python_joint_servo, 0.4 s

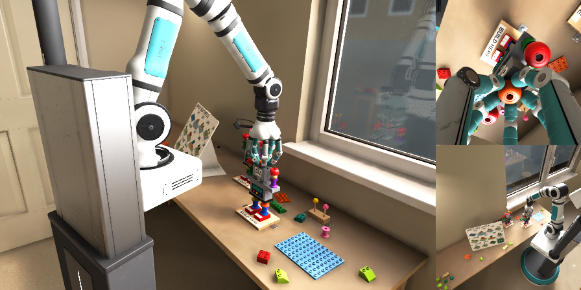R joints 20 10 129 0 40 16, 430 -137 220, 1 0 -100, 81 -59 1, 28, tips 0 -21 145, 21 -9 147, 16 18 147, -10 19 146, -20 -4 147. Torso joints 686. Base. Camera -359 -613 619, 71 61 -35, 66 -75 1
arm.servo_j([0.355, 0.174, 2.260, 0.000, 0.699, 0.278])
arm.gripper.move(0.028)
arm.move_thumb(0.000, -0.021, 0.145)
arm.move_index(0.021, -0.009, 0.147)
arm.move_middle(0.016, 0.018, 0.147)
arm.move_ring(-0.010, 0.019, 0.146)
arm.move_little(-0.020, -0.004, 0.147)
torso.move(0.686)
base.move(0.000, 0.000, 0.000)

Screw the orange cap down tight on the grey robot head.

arm.servo_j([0.354, 0.175, 2.258, -0.001, 0.701, 0.281])
arm.gripper.move(0.044)
arm.move_thumb(0.000, -0.030, 0.146)
arm.move_index(0.028, -0.009, 0.146)
arm.move_middle(0.017, 0.024, 0.147)
arm.move_ring(-0.017, 0.024, 0.146)
arm.move_little(-0.027, -0.009, 0.146)
